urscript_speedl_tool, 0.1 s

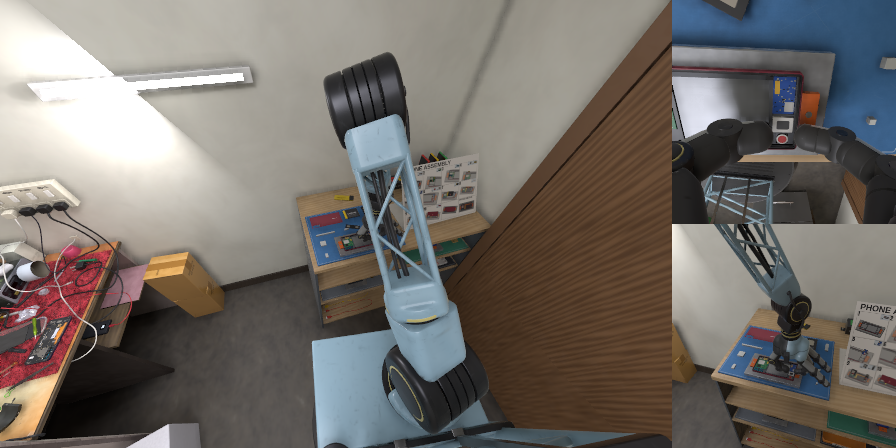R 172 809 625, 5 100 2, 96 -6 28, 17, tips 0 -21 158, 30 124 157, 0 19 160, -30 124 157. Camera 851, 0 75 66, 100 0 0

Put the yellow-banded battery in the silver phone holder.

speedl(in_tool([-0.002, 0.011, -0.037, 0.00, 0.00, 0.00]), a=5)
rq_move(227)
set_thumb([0.000, 0.000, 0.000])
set_index([0.000, 0.000, 0.000])
set_middle([0.000, 0.000, 0.000])
set_ring([0.000, 0.000, 0.000])
